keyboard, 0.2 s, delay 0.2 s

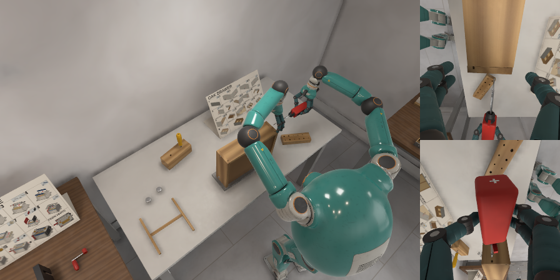R 492 1130 1064, -25 96 -17, 58 1 -81, 34, tips 0 -21 142, 12 30 148, -12 30 148. L 303 1074 917, 0 100 0, -57 0 82, 110, tips 0 64 145, 12 -63 147, -12 -63 147. Base. Camera 1403, -1 80 60, 100 2 0

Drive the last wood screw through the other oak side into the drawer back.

R> x15 L> a1 f23 k1 x16 thumb 0 -1 0 index 0 2 0 middle 0 2 0
